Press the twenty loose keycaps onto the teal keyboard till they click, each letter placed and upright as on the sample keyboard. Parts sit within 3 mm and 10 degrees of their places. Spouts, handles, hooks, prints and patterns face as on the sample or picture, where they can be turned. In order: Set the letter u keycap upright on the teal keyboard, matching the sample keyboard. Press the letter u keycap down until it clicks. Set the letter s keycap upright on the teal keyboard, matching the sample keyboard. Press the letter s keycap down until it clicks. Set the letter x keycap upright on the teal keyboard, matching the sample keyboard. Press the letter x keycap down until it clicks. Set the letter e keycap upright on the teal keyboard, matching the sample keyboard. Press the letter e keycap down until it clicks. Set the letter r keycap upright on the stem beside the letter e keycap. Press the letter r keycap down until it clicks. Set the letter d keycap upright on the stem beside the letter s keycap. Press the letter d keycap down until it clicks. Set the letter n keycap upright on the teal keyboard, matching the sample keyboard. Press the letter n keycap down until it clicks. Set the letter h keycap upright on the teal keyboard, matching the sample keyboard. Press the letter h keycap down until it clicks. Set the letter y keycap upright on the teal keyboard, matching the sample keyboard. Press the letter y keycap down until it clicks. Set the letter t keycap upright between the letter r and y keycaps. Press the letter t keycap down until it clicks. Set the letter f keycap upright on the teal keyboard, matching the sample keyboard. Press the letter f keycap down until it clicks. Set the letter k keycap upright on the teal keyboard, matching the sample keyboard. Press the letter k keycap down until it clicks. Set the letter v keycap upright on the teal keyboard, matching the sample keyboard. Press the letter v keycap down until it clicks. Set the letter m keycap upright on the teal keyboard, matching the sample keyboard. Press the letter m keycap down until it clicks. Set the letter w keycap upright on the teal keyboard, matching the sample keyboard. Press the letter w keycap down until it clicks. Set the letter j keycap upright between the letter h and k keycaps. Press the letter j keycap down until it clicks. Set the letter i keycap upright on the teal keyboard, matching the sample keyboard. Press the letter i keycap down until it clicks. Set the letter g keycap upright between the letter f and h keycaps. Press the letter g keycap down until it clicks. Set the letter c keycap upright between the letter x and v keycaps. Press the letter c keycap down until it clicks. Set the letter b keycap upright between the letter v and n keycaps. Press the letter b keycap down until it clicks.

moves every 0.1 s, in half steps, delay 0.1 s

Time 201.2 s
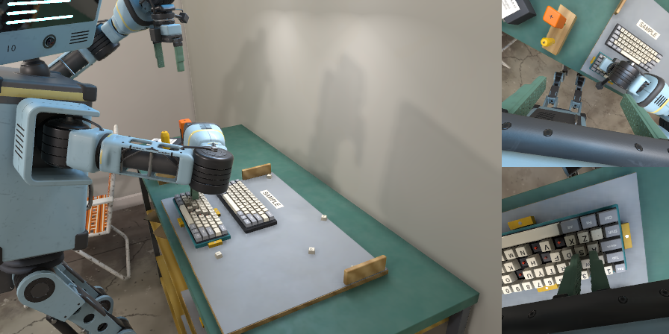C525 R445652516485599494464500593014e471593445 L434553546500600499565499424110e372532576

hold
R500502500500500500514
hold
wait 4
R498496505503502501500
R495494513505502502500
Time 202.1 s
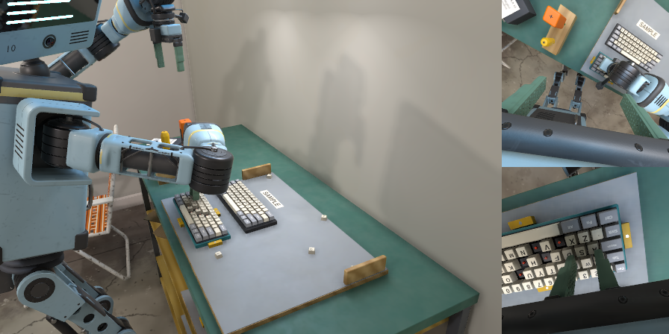C525 R445652516485599495464500593028e471593445 L434553546500600499565499424110e372532576

R490494522509502505500
R486498528511502506500
R491510519509500505500
R498522505
R501530497
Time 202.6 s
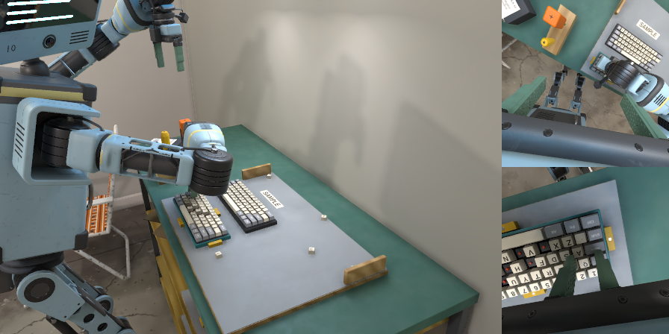C525 R443652521482598503465491593028e470595446 L434553546500600499565499424110e372532576

R501538497
R502538495
R502538495
hold
hold
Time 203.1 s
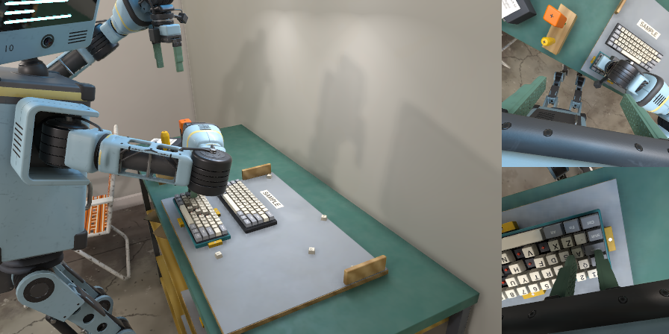C525 R442652521483598502465492593027e470595446 L434553546500600499565499424110e372532577

R501516497
R504498498501502502500
R514492496501510502500
R532486492501522502500
R556486484502536504500
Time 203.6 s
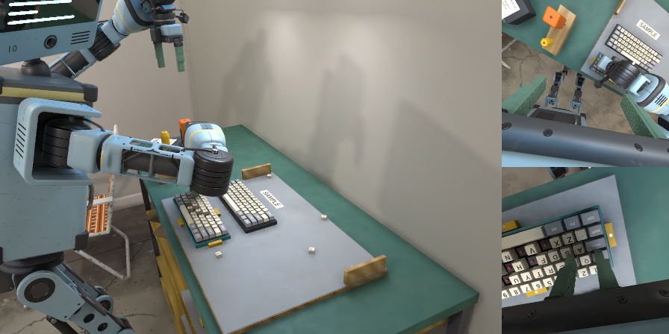C525 R445651521482598502470492595028e470595446 L435553546500600499565499424110e372532577

R577486476500550504500
R596492470498564505500e500478445
R611498468498572505500
R619500466498574505500
R616500465500574504500
